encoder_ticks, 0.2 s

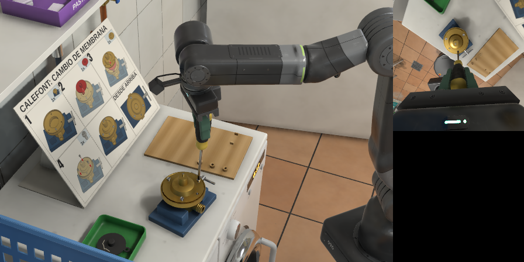R joints 19 23 65 -1 97 164, 477 -222 242, -9 1 -100, -6 -100 0, 29. Torso joints 356. Camera 923 725 1152, -31 -68 -66, -91 40 1
2269,2315,2783,2032,3155,3915,29,356

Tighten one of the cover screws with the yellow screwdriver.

2273,2296,2806,2045,3098,3913,28,356
